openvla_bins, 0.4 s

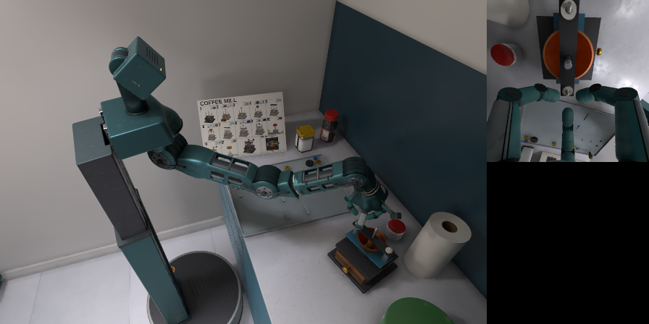R 384 189 952, 4 73 68, -100 7 -1, 28, tips 0 -22 136, 19 11 136, -19 11 136. Base. Camera 991, -4 -73 -68

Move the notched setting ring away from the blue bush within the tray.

126 100 102 128 128 128 48 128 128 128 128 128 128 128 128 128 128 128 128
